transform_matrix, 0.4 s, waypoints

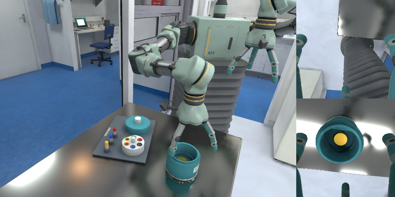R 587 -288 113, 1 5 -100, -55 83 4, 142, tips 0 -81 147, 69 40 148, -69 40 148. L 451 -43 308, 0 0 -100, 0 -100 0, 142, tips 0 82 147, 71 -41 147, -71 -41 147. Base. Camera 1069 -500 517, -88 13 -45, 12 99 5
right matrix: -0.836 -0.549 0.008 0.587 -0.548 0.835 0.054 -0.288 -0.036 0.041 -0.999 0.113; gripper: 0.142; thumb: 0.000 -0.081 0.147; index: 0.069 0.040 0.148; middle: -0.069 0.040 0.148
left matrix: 1.000 0.001 -0.002 0.451 0.001 -1.000 0.002 -0.043 -0.002 -0.002 -1.000 0.308; gripper: 0.142; thumb: 0.000 0.082 0.147; index: 0.071 -0.041 0.147; middle: -0.071 -0.041 0.147
base: 0.000 0.000 0.000

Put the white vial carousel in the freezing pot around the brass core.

right matrix: -0.836 -0.549 0.013 0.580 -0.547 0.835 0.051 -0.302 -0.039 0.036 -0.999 0.118; gripper: 0.123; thumb: 0.000 -0.068 0.147; index: 0.060 0.035 0.147; middle: -0.060 0.035 0.147
left matrix: 1.000 0.001 -0.001 0.451 0.001 -1.000 0.001 -0.043 -0.001 -0.001 -1.000 0.307
